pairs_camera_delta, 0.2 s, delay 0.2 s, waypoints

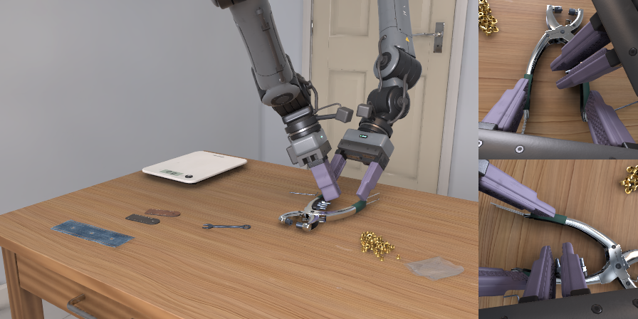R 180 64 1001, 40 91 5, -33 20 -92, 13. L 211 56 1020, -49 83 -26, -69 -19 70, 72. Base. Camera 366, -1 -96 -27

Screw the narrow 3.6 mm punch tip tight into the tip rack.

R: position x=-5 y=+0 z=-1 rotation rx=-3.5 ry=+1.1 rz=-5.7 | L: position x=-2 y=+12 z=+11 rotation rx=+1.4 ry=-0.3 rz=-1.5 | base forward=+0 left=+0 turn_left=+0.0
